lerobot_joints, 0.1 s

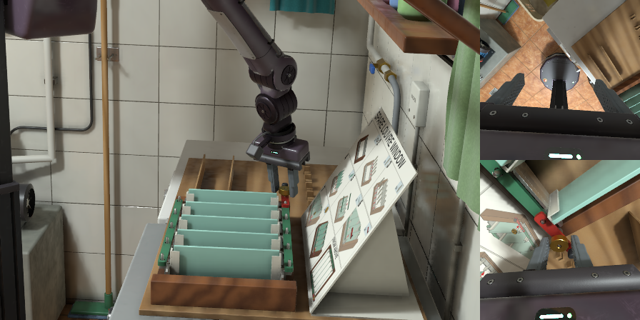R joints 56 96 -101 101 -28 0 -104, 342 -501 95, 28 8 -96, -27 96 1, 34. L joints 135 12 -115 88 -78 44 161, 482 36 478, 0 0 -100, 0 -100 0, 110. Torso joints 916. Base. Camera -784 -1547 669, 65 69 -32, 73 -68 4
{"right_j1.pos": 56.0, "right_j2.pos": 96.3, "right_j3.pos": -101.0, "right_j4.pos": 100.8, "right_j5.pos": -28.5, "right_j6.pos": 0.1, "right_j7.pos": -103.8, "right_grip.pos": 31, "left_j1.pos": 135.1, "left_j2.pos": 11.8, "left_j3.pos": -115.1, "left_j4.pos": 88.4, "left_j5.pos": -77.9, "left_j6.pos": 44.2, "left_j7.pos": 161.3, "left_grip.pos": 100, "t1.pos": 915.8, "forward.pos": 0.0, "left.pos": 0.0, "turn_left.pos": 0.0}

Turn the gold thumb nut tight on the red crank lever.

{"right_j1.pos": 56.0, "right_j2.pos": 94.2, "right_j3.pos": -98.4, "right_j4.pos": 98.1, "right_j5.pos": -34.5, "right_j6.pos": 2.6, "right_j7.pos": -114.6, "right_grip.pos": 31, "left_j1.pos": 135.0, "left_j2.pos": 11.7, "left_j3.pos": -115.2, "left_j4.pos": 88.2, "left_j5.pos": -77.9, "left_j6.pos": 44.2, "left_j7.pos": 161.3, "left_grip.pos": 100, "t1.pos": 915.7, "forward.pos": 0.1, "left.pos": 0.0, "turn_left.pos": 0.0}
